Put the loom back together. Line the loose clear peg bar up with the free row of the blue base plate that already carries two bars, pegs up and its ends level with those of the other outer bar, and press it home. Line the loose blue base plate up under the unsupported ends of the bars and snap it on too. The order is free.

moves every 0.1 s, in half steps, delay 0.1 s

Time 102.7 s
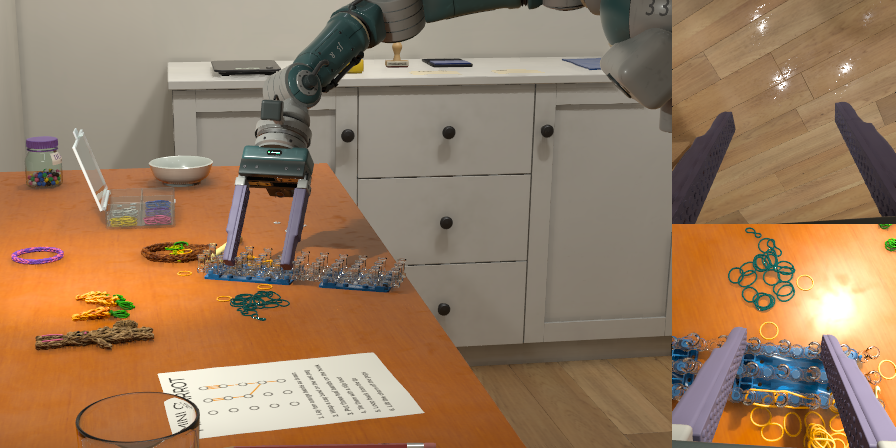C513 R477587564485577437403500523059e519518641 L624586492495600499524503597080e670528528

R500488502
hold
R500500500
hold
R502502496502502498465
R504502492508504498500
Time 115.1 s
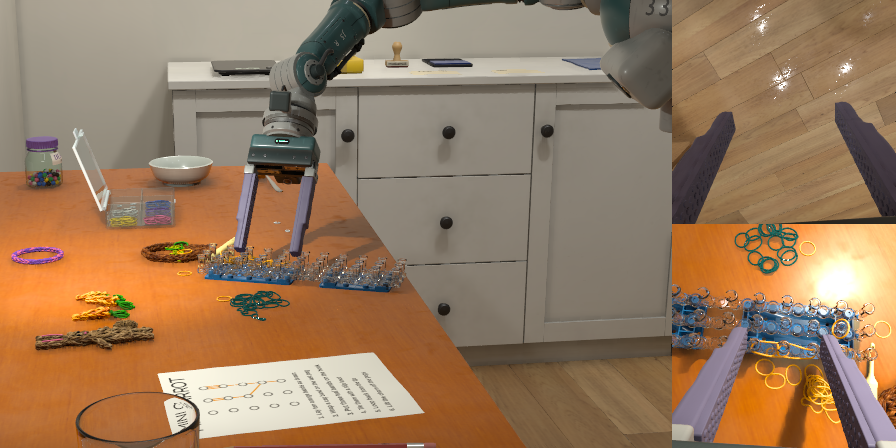C513 R479586574486579441402500522057e518514648 L624586492495600499524503597080e670528528

hold
hold
hold
hold
hold
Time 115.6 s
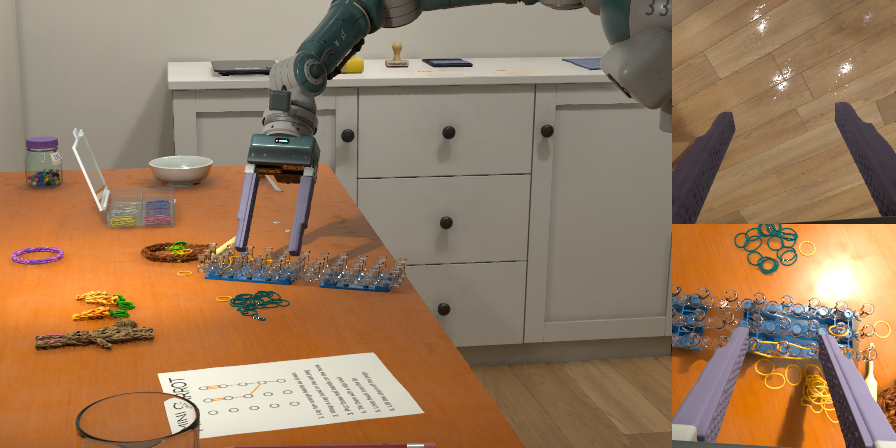C513 R479586574486579441402499522056e518514649 L624586492495600499524503597080e670528528

R500502498504500498500
R500504498508500496500
R500508498508500498500
R502512500
R504516502
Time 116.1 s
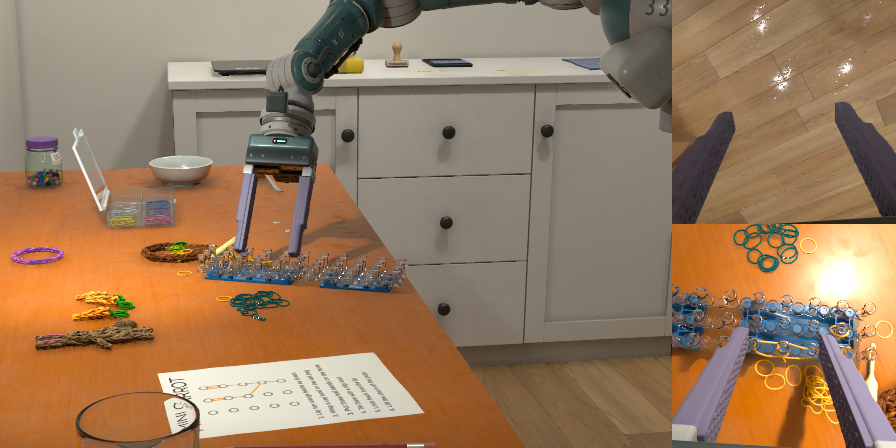C513 R479587574488582444402500522056e518514646 L623586492495600499524503597080e670528528

R506520502
hold
R506520504
hold
hold
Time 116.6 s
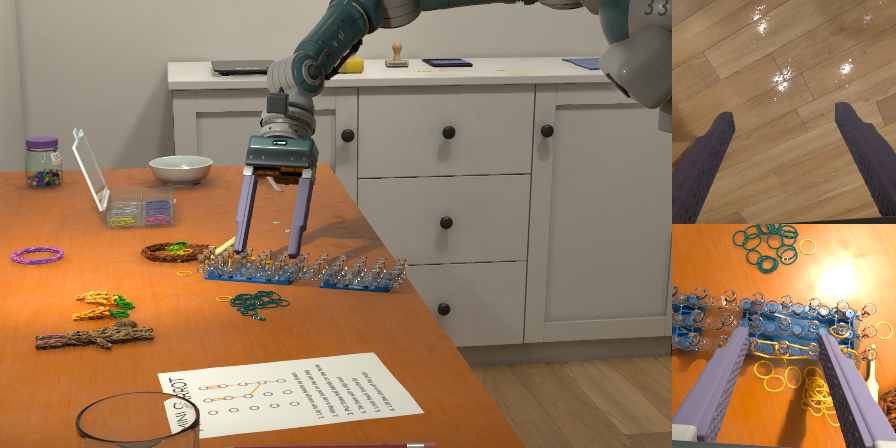C513 R479587573487581443402500522056e518514647 L623586492495600499524503597080e670528528

R504512502502500500500
R502504500500500500500
R500504500
hold
hold
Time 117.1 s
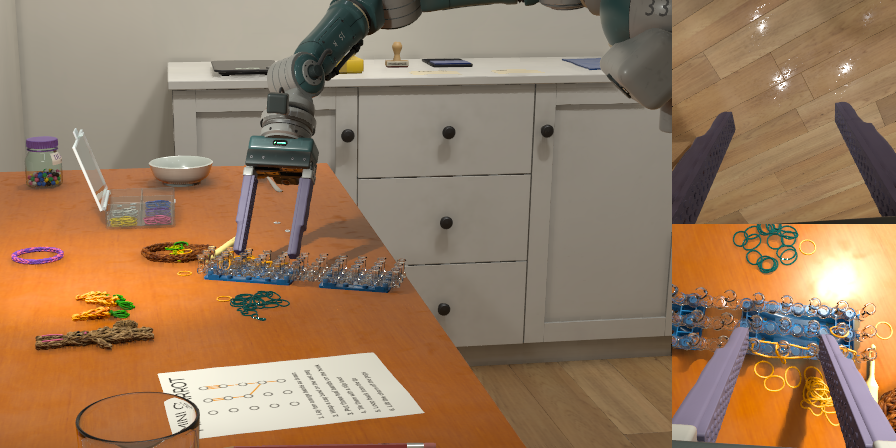C513 R479587573487581442402500522056e518514647 L624586492495600499524503597080e670529528

hold
R500500500500500500500
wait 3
R500500500500500500510
R500500500500500500503
hold
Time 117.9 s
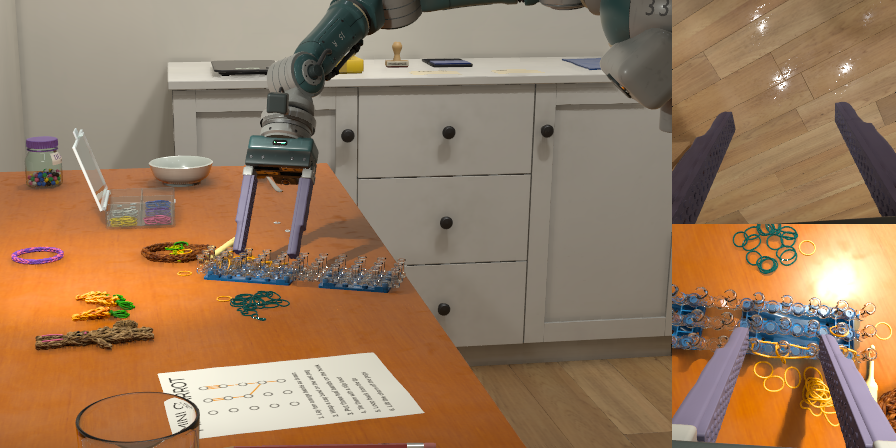C513 R479587573487581442402500522056e518514647 L624586492495600499524503597080e670528528

hold
hold
hold
hold
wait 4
R500490500
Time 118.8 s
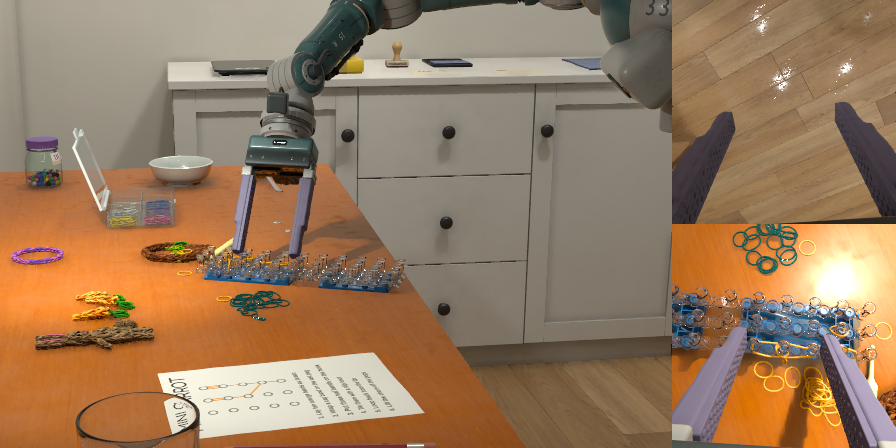C513 R479587573487581442402500522059e518514647 L624586492495600499524503597080e670528528

R500480498
R498476490
R497482480498500500500
R495492476
R497500480
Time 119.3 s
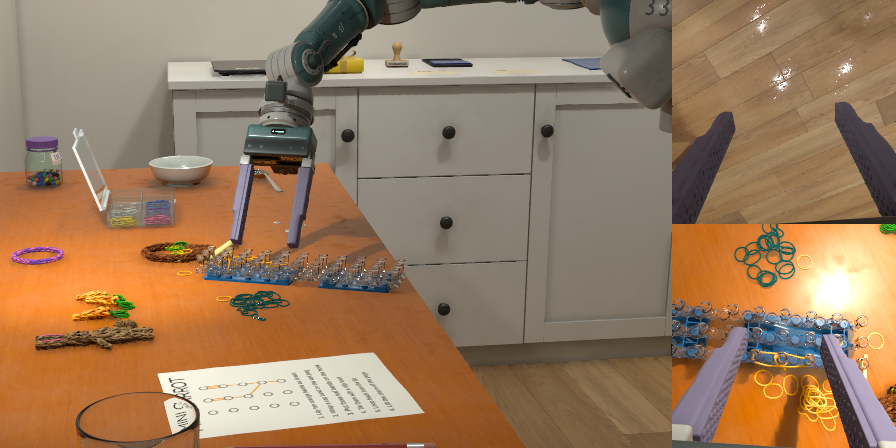C513 R479583571487580442402500522059e518513646 L624586492495600499524503597080e670528528

R498504490
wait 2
R500500500
hold
R500504498
R498512498
R498518498
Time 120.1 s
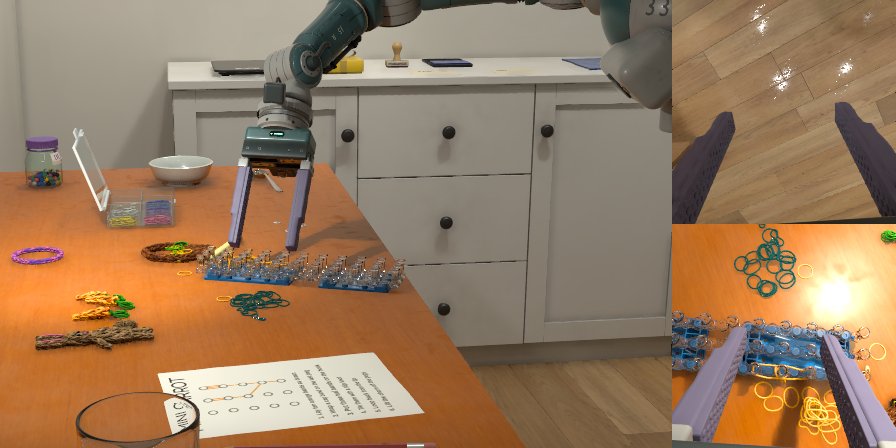C513 R478583569487580442402500522059e518513644 L624586492495600499524503597080e670528528

R498516498
R500510498
R500504500
hold
hold
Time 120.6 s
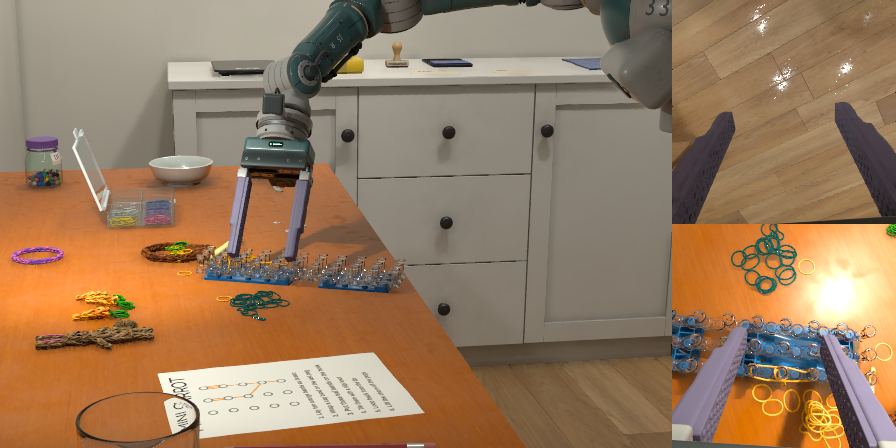C513 R478587569487580442402500522059e518515642 L624586492495600499524503597080e670528528

hold
R500500500498500500488
hold
hold
hold
hold
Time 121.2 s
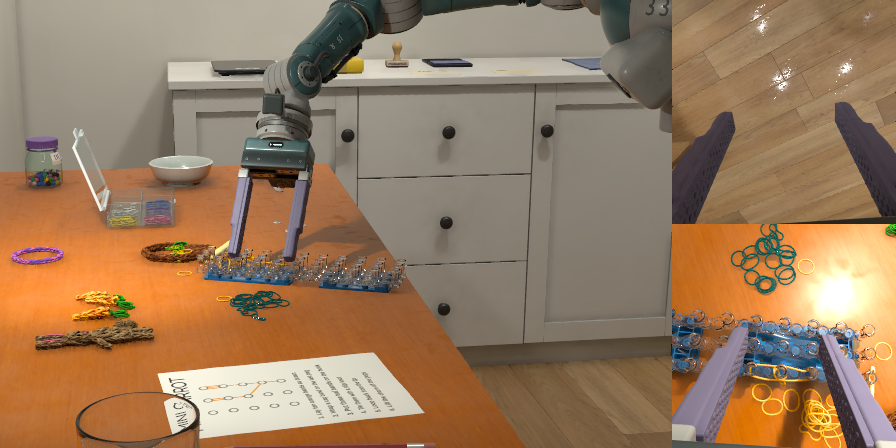C513 R478587569487579441402500522056e518515643 L624586492495600499524503597080e670528528

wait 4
R500502500
R502506500
R502512500
R504516500
R506522502
R506522502
hold
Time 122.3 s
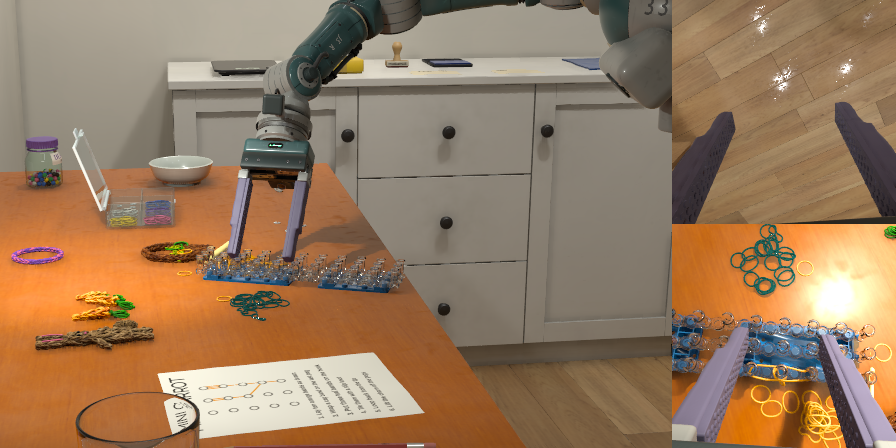C513 R478587568486578440402500522056e518516643 L623586492495600499524503597080e670528528

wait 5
R504512502502500500500
R500504500500500500500
R500502500
hold
hold
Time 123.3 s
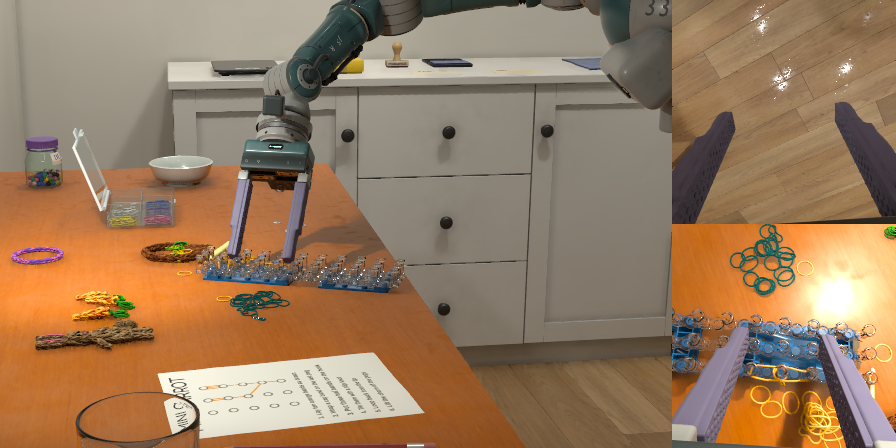C513 R478587568486578439402500522056e518516643 L624586492495600499524503597080e670529528

R500502500500500500510
R500502500500500500503
hold
hold
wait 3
R500486500
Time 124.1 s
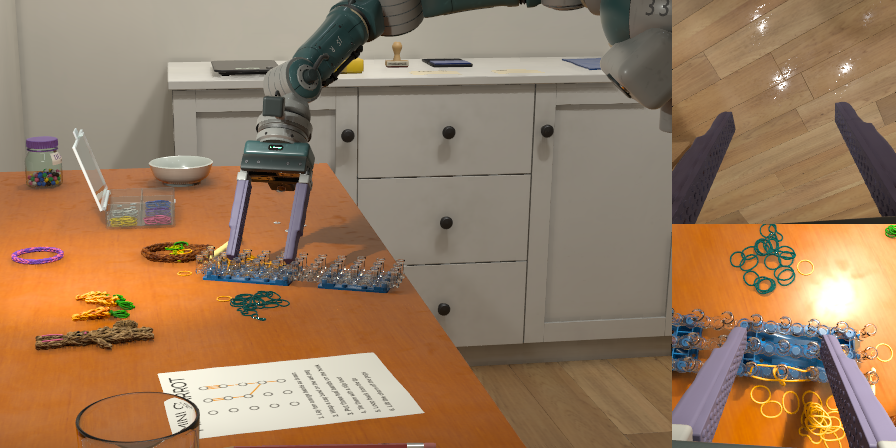C513 R478587568486578439402500522059e518516643 L624586492495600499524503597080e670528528

R500472500
R500474500
hold
hold
hold
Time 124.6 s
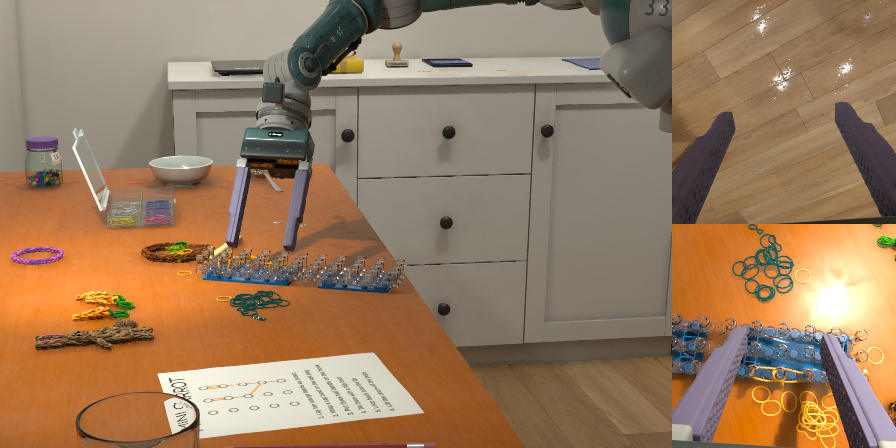C513 R478583568486578439402500522059e518514644 L623586492495600499524503597080e670528528

hold
R494500488500510500465
R489500476500520500500
R483498464500530500500
R479498457500538500500
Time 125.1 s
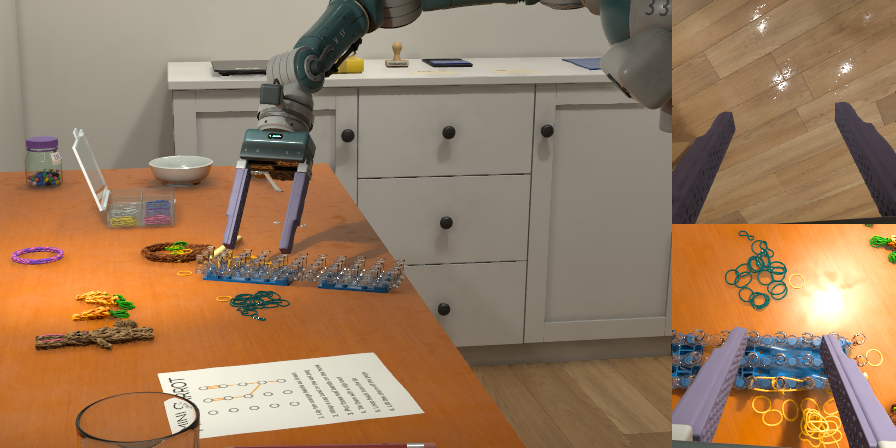C513 R477583566482578441405500530059e518513642 L624586492495600499524503597080e670528528

R477498453500542500500
R477498453500542500500
R477498455500544500500
R477498455500544500500e518504427
R477500459500540500500e522518433
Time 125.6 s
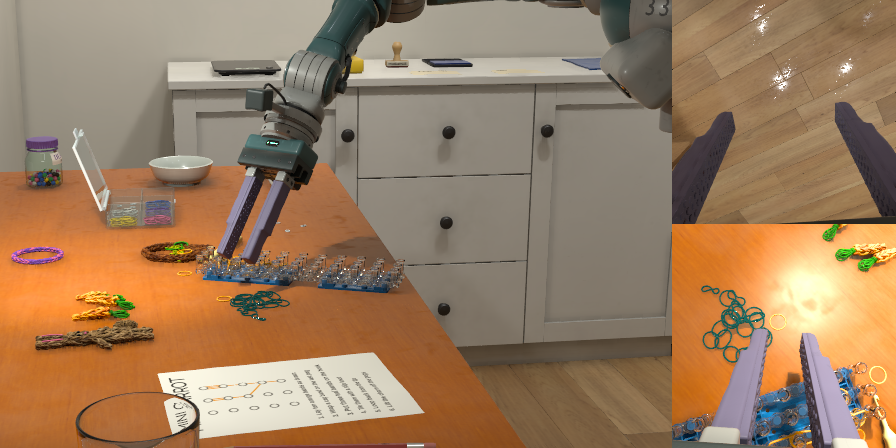C513 R471583555463579451420500560024e519510628 L624586492495600499524503597080e670528528

R481506463500536500500
R487518476500526500500
R494526486500516500500
R496522496
hold
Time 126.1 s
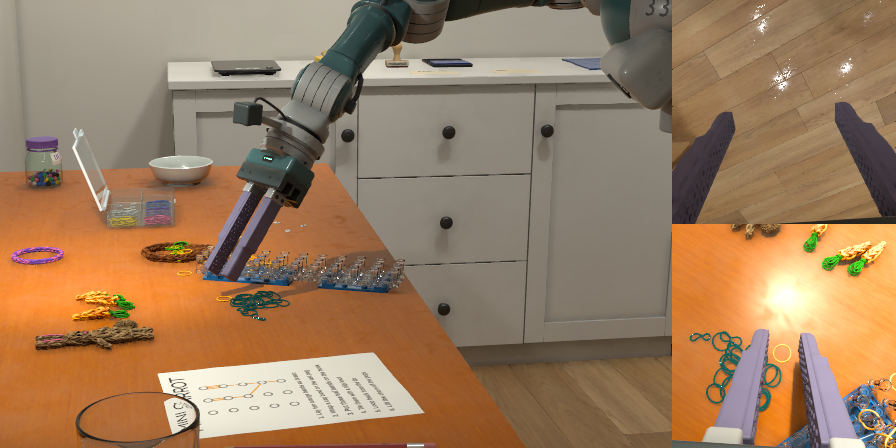C513 R468586548453579460435500576024e525515614 L624586492495600499524503597080e670529528

R500502500
hold
hold
hold
R498508500
R498518500
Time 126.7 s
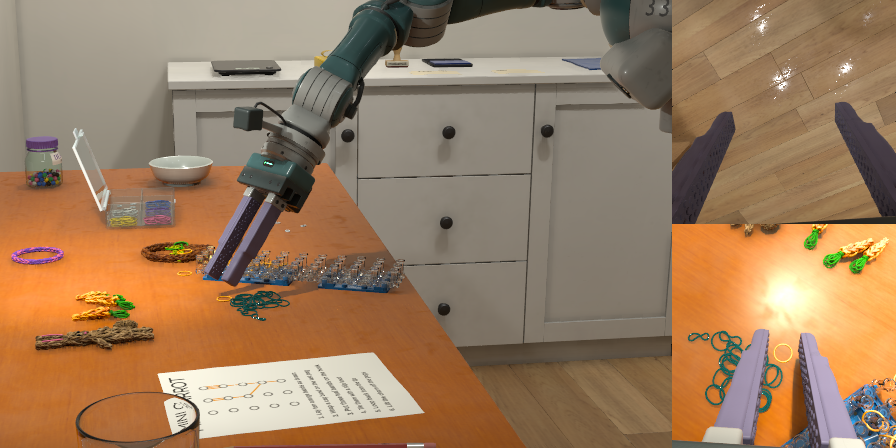C513 R468587548453579460436500576024e525517613 L624586492495600499524503597080e670529528

R500522500
R500518500
R500512500
R500510500
R500508500
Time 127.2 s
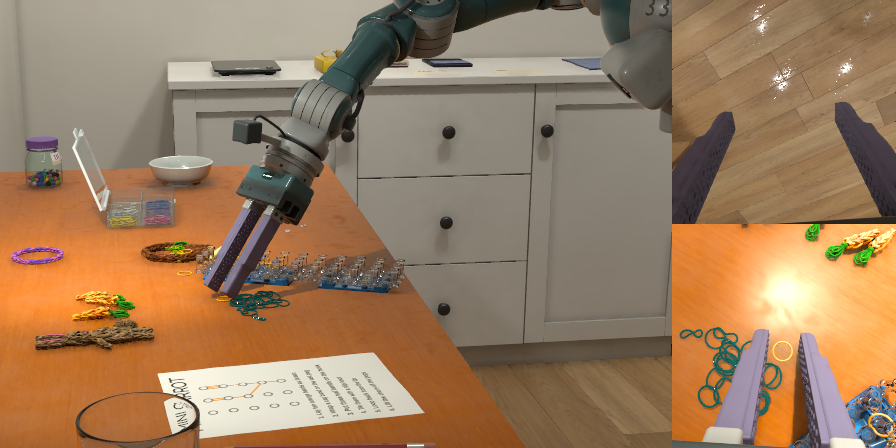C513 R468591548453579460436500577024e527520612 L624586492495600499524503597080e670529528

hold
R500504500
hold
hold
hold
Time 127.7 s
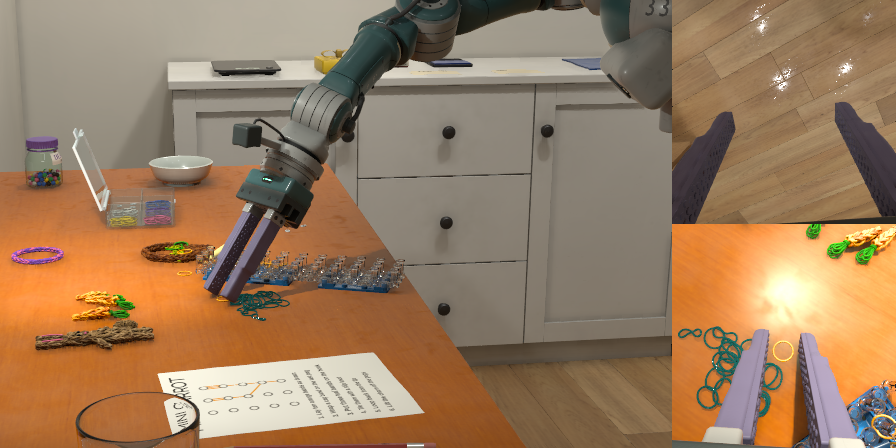C513 R468591548453579460436500576024e528521611 L624586492495600499524503597080e670529528

R500504500500500500497
hold
hold
R500502500500500502496
hold
R500502502502500500497
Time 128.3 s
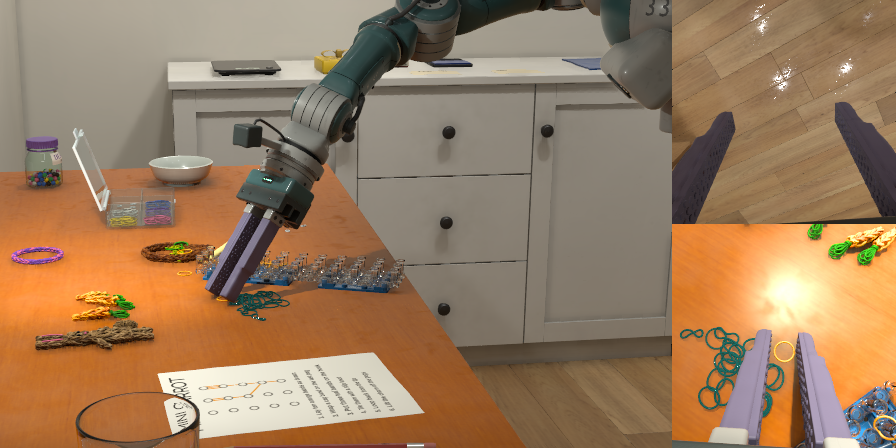C513 R468591548453579460435501576020e528521611 L624586492495600499524503597080e670529528

R500504502
R500504504502500500497
hold
R498504504500500500497
hold
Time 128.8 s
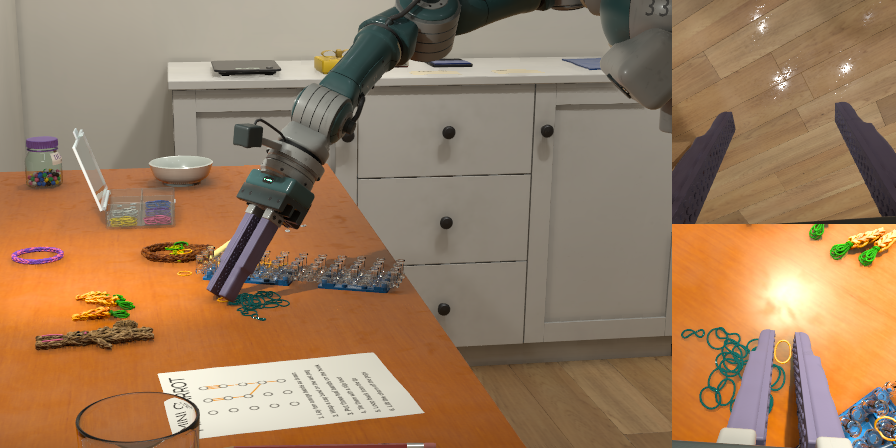C513 R468591547453579460435501576012e528521611 L623586492495600499524503597080e670529528

hold
hold
R498502506502502502500
hold
hold
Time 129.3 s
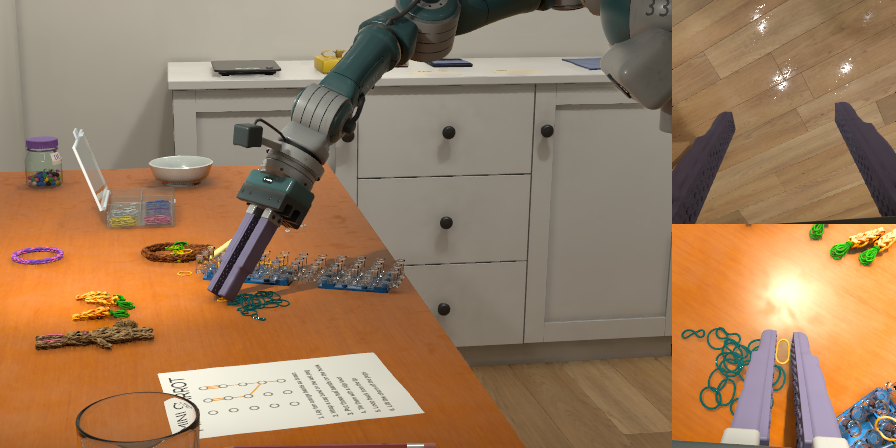C513 R468591547453579460435501576012e528521611 L624586492495600499524503597080e670529528

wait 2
R498498504
R498494504
R498484504
R500472500
R500464500
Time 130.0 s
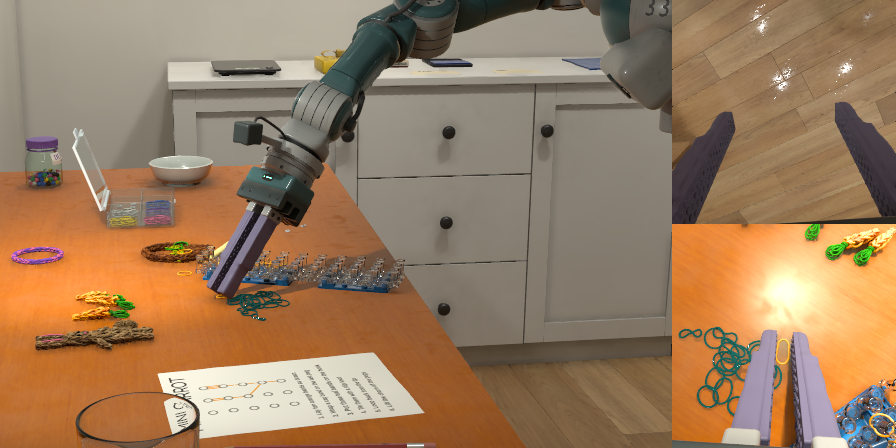C513 R468590548453579460436500577011e527520612 L624586492495600499524503597080e670529528

R500462500
R502468500
R500476500
hold
hold
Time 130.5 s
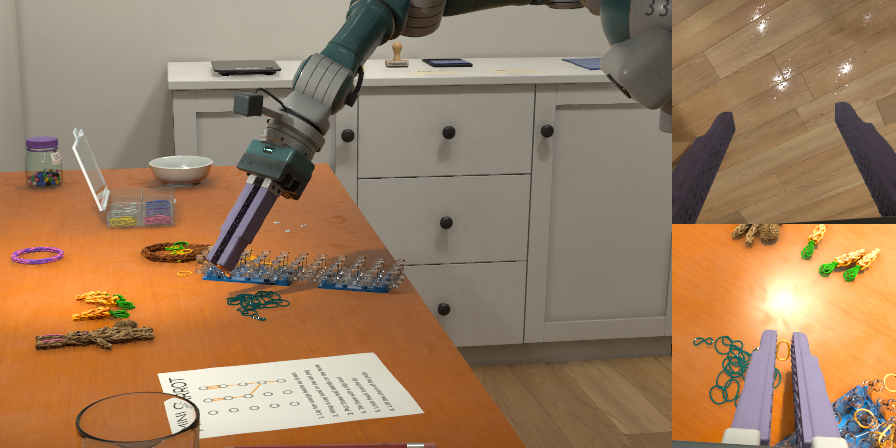C513 R468582548453579460436500577011e524513615 L624586492495600499524503597080e670529528

hold
R502500506500498500500
R502500512
R503500524500496500500
R505500532500494500500
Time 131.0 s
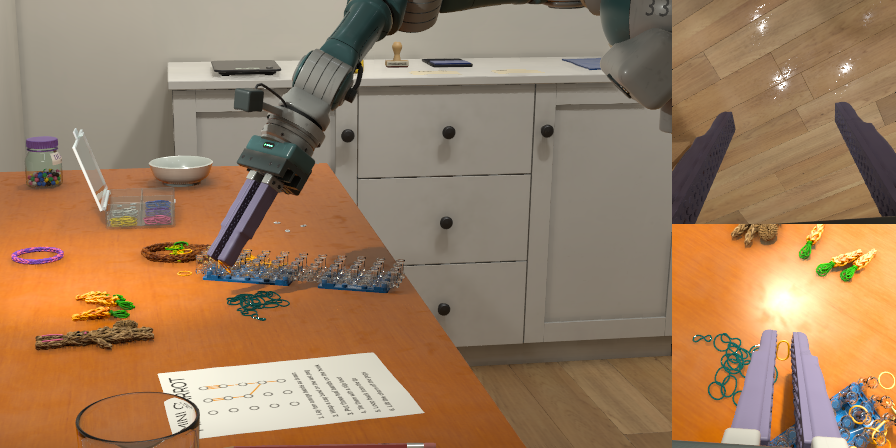C513 R468582550453579460435500576011e523512616 L624586492495600499524503597080e670529528

R507500542500492498500
R509500546500490498500
R509500548500490500500e484496562
R509500548500490500500
R507500548500490500500
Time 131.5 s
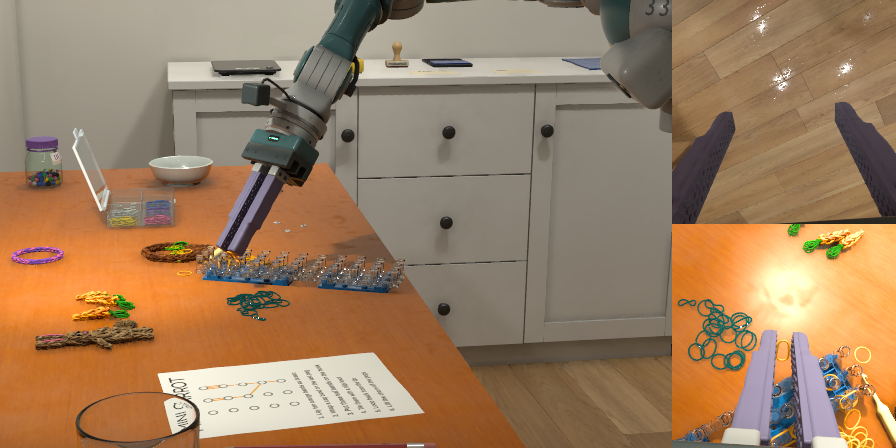C513 R470582560456579456430500571011e519509628 L624586492495600499524503597080e670528528

R507500546500490500500
R507504540500492500500
R505508530500494500500
R502512516
R502512506
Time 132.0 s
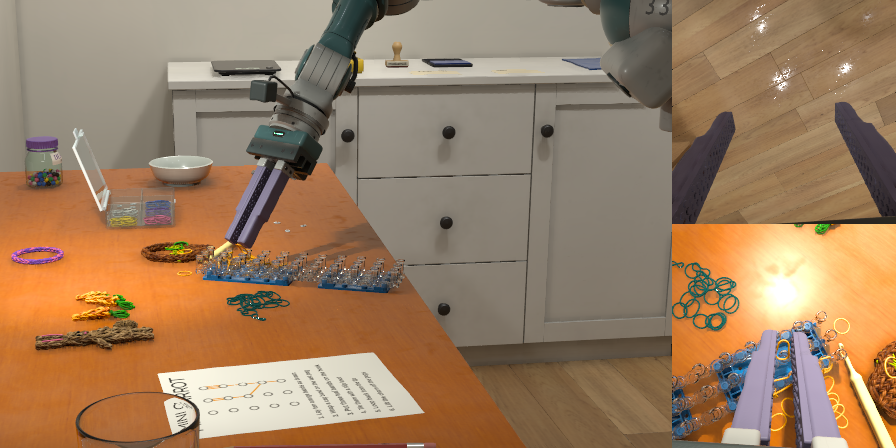C513 R471583569459578454425500566011e518509640 L624586492495600499524502597080e670528528

R500508500
hold
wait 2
R502502502500500500504
hold
hold
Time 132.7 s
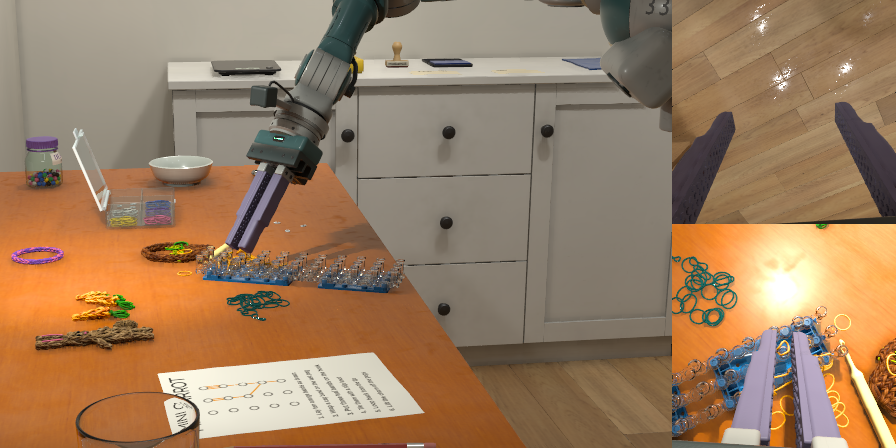C513 R471584569459578453425500566011e518509640 L624586492495600499524503597080e670528528

hold
hold
hold
hold
R500500500500500500507
hold
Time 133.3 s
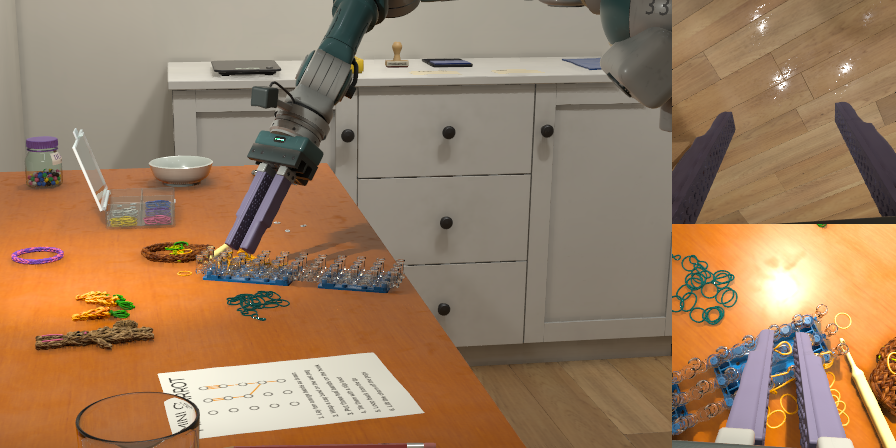C513 R471584570459578453425500566016e518509641 L624586492495600499524503597080e670528528

hold
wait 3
R504488500500498500536
R514478500500494500500
R542480497500482500500
R568492492500472500500
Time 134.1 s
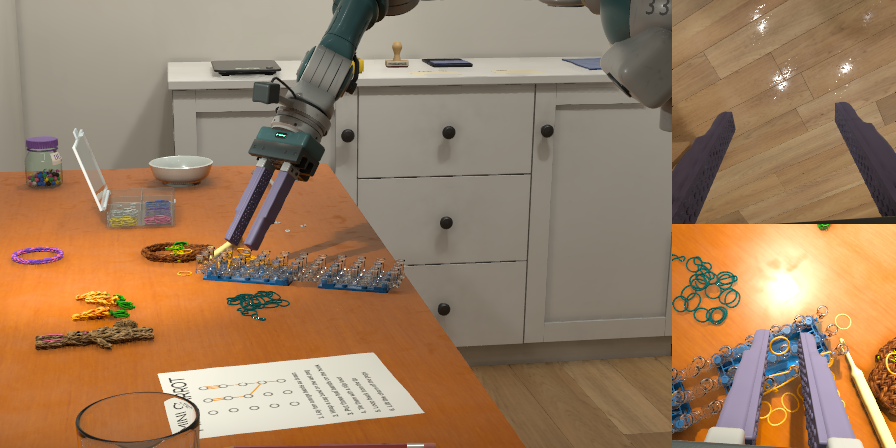C513 R472582570460578453424500565023e518509642 L624586492495600499524503597080e670528528

R586500492500466498500
R590502491500464498500
R590502493500462500500
R588502494500462500500
R582502494500466500500
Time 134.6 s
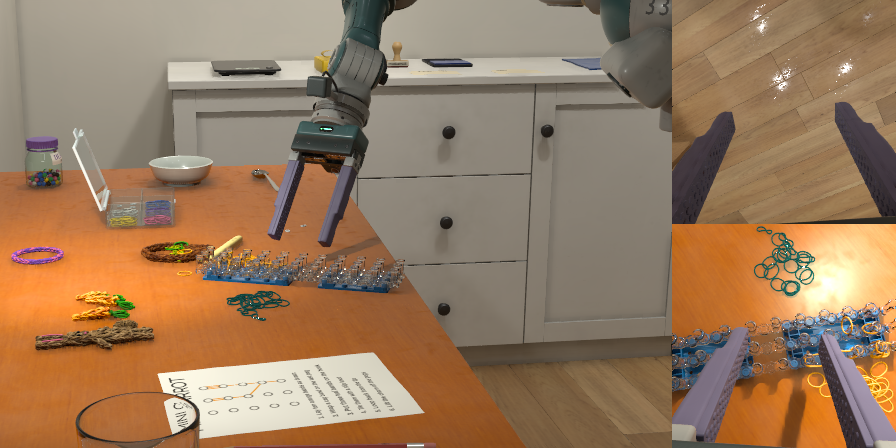C513 R491581568474578444409500542059e518508649 L624586492495600499524503597080e670528528

R574502494500470498500
R556508496500478498500
R534514497500486498500
R516512500
R506506500
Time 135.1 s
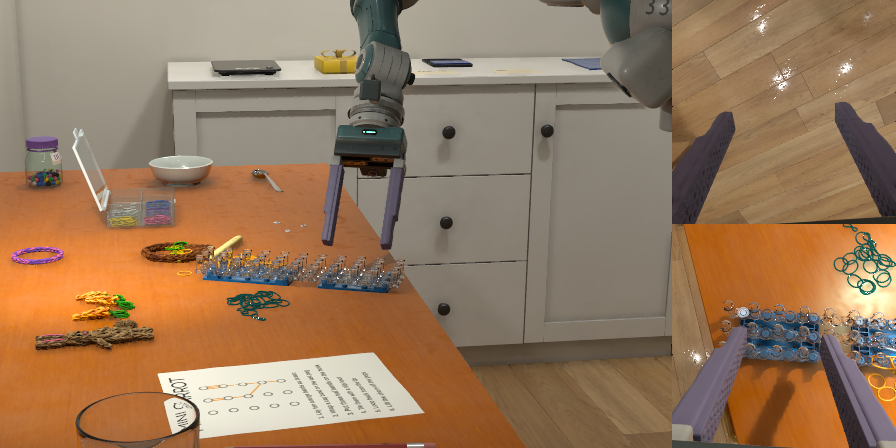C513 R507582567487578439402500522059e519508652 L624586492495600499524503597080e670528528

hold
hold
R500508498
R500516498
R500518498
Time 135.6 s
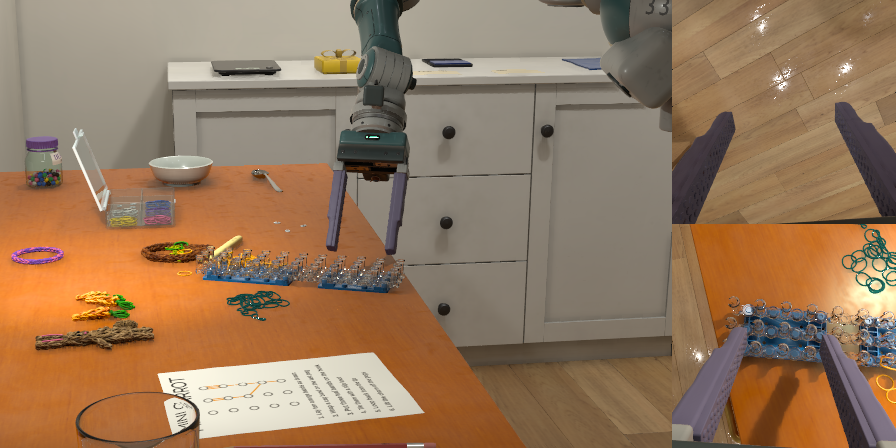C513 R507584567487579439402501521059e519509651 L624586492495600499524503597080e670528528

R500514500
R500508500
hold
hold
hold
R500500500502502500488
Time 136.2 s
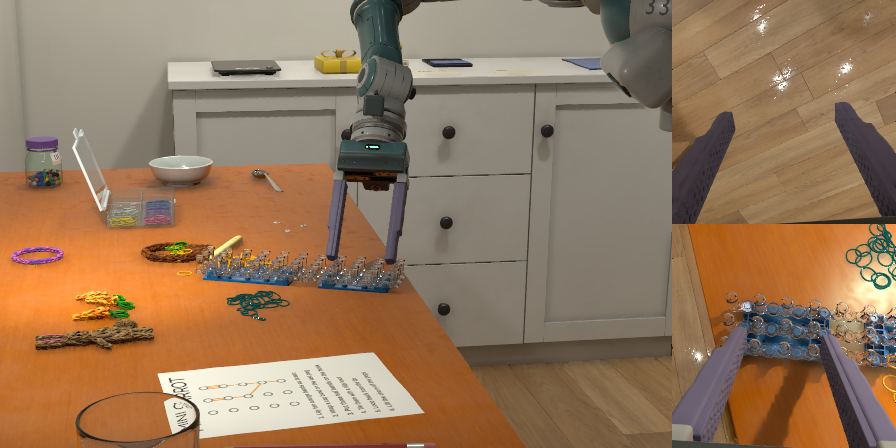C513 R507587567487579439402500521059e518510650 L624586492495600499524503597080e670528528

hold
R500500500500500500500
hold
hold
hold
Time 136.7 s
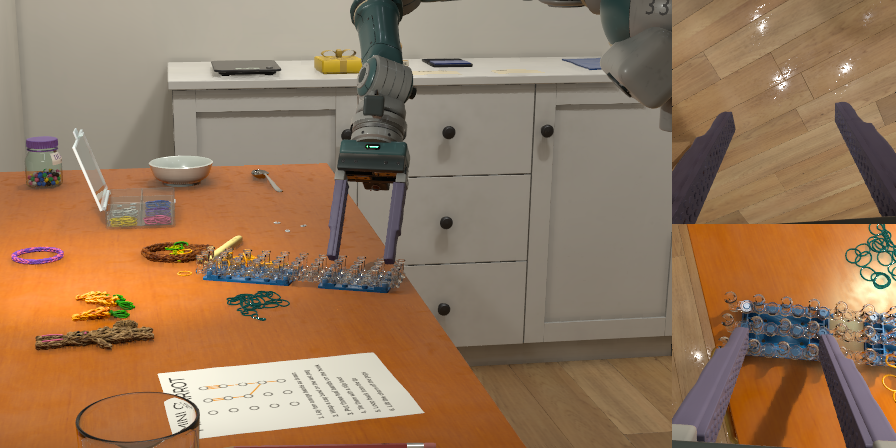C513 R507586567487579440402500521056e518510650 L624586492495600499524503597080e670528528

hold
hold
hold
hold
hold
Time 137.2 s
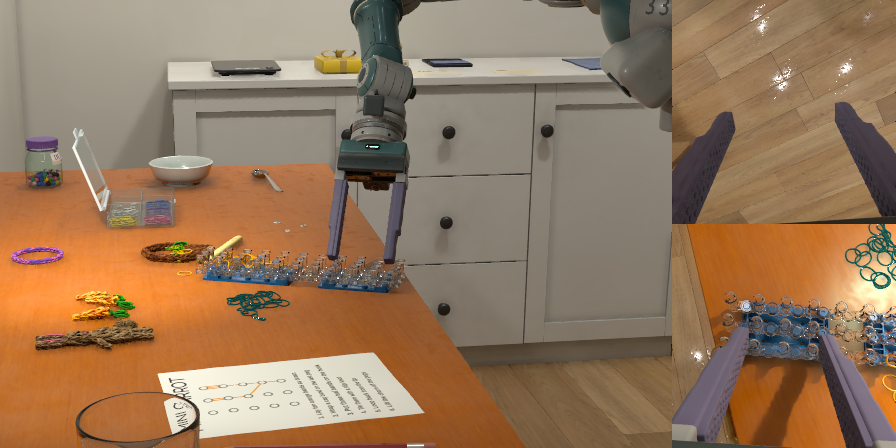C513 R507586567487579440402500521056e518510650 L624586492495600499524503597080e670528528

hold
hold
hold
R500500500500496500500
R500502500500492500500
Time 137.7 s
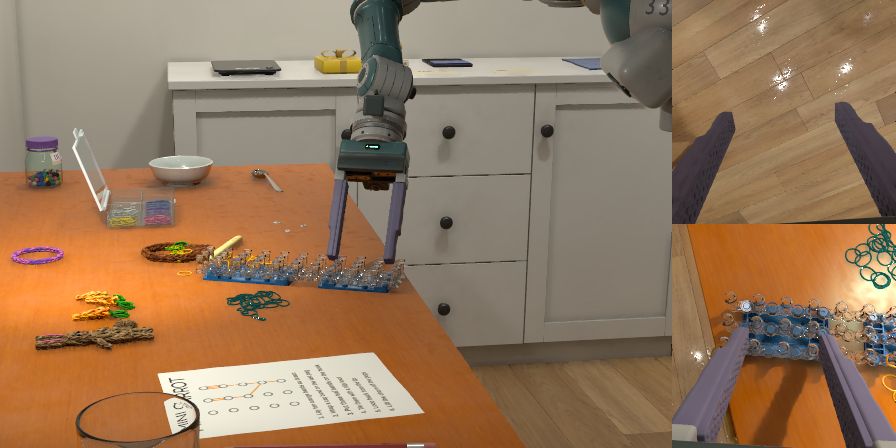C513 R507586567487579440402500521056e518510650 L624586492495600499524503597080e670528528

R498502500500486500500
R494502502500484500500
R490502504502480500500e500496500
R484502508502476500500e500506500
R482502510500474500500e502518506
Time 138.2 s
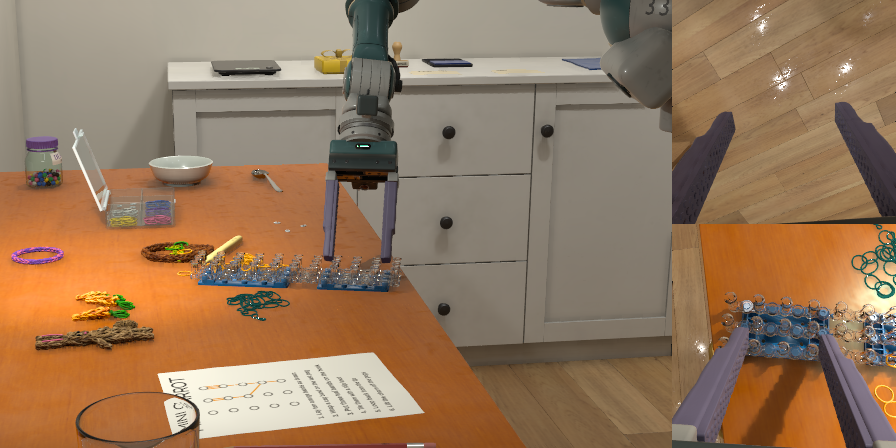C513 R506586567495579439400500508056e518509649 L624586492495600499524503597080e670528528

R480502515500474500500
R478502517500474500500
R477502519500474500500
R477502519500476500500
R477502519500476500500
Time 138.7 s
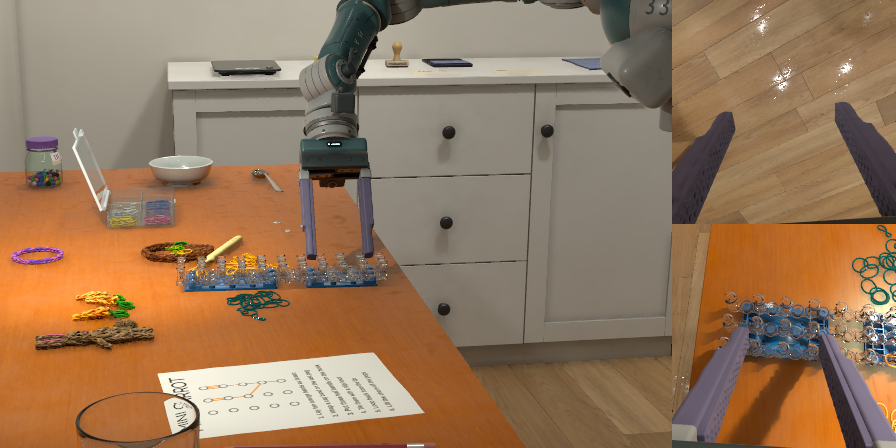C513 R501586571509579439401500487056e519513651 L624586492495600499524503597080e670528528

R480502517500480500500
R482502516500484500500
R486502514502488500500
R488502510502490500500
hold
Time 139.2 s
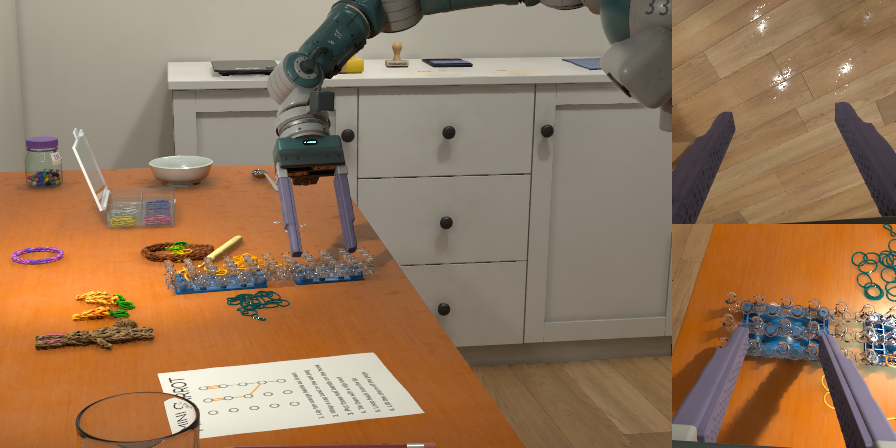C513 R496586574517579441404500473056e519515648 L624586492495600499524503597080e670528528

R498502502500498500500
hold
hold
hold
hold
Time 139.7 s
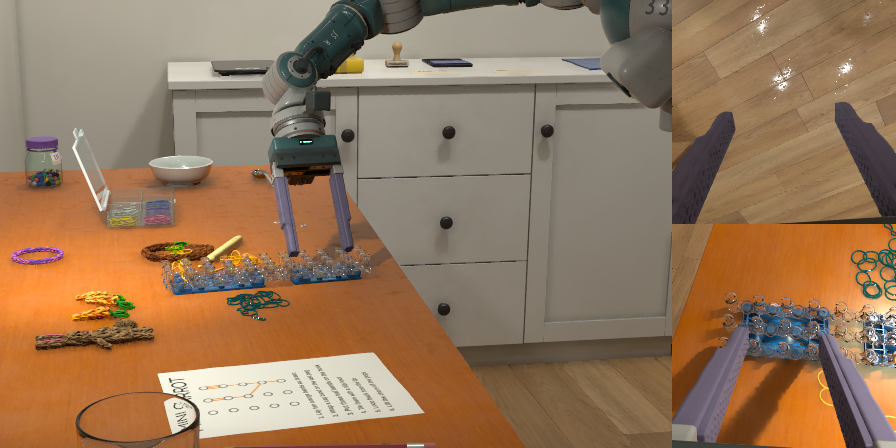C513 R496586575518579441404500471056e519516648 L623586492495600499524503597080e670528528

hold
hold
hold
hold
hold
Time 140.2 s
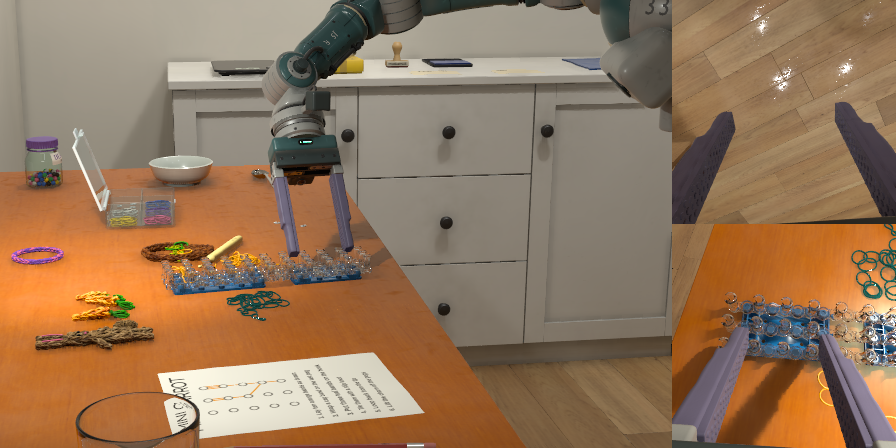C513 R496586575518579441404500471056e519516648 L623586492495600499524503597080e670528528

hold
hold
hold
hold
hold
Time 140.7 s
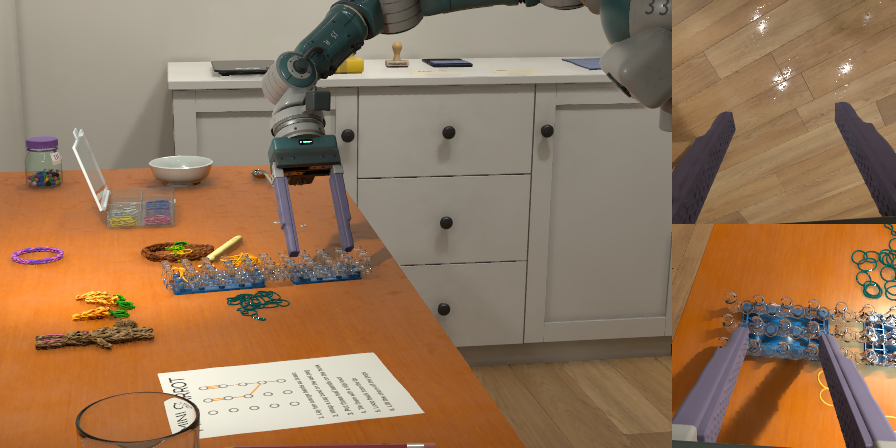C513 R496586575518579441404500471056e519516648 L623586492495600499524503597080e670528528

hold
hold
hold
hold
hold
